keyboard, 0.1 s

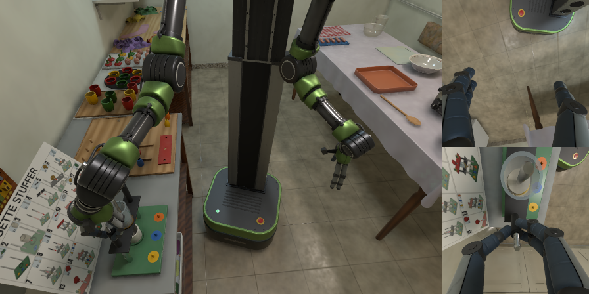R -305 610 294, 2 100 2, 97 -3 23, 5, tips 0 -13 144, 12 9 146, -12 9 145. L 457 785 639, 0 100 0, 26 0 97, 126, tips 0 75 145, 12 -74 147, -12 -74 147. Base. Camera 809, -1 70 71, 100 2 0

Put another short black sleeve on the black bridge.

R> x5 thumb 0 -6 3 index 0 5 2 middle 0 6 3
